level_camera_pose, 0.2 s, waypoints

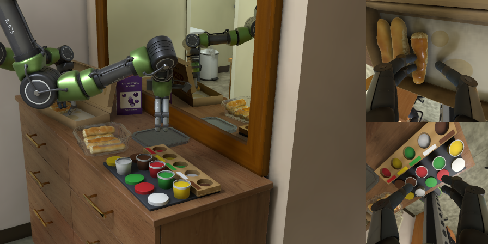R -54 490 1357, 0 100 0, 2 0 -100, 58, tips 0 -38 145, 12 37 146, -12 37 146. L -496 661 1988, -19 96 20, 68 28 -68, 36, tips 0 25 144, 12 -29 146, -12 -28 146. Base. Camera 1588, 1 34 94, 100 -2 0
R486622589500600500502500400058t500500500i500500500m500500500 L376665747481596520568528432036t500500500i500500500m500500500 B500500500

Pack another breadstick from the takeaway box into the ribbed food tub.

R486622590500600500502500400058 L376666747480596520568528432036t500504502i500501501m500500501
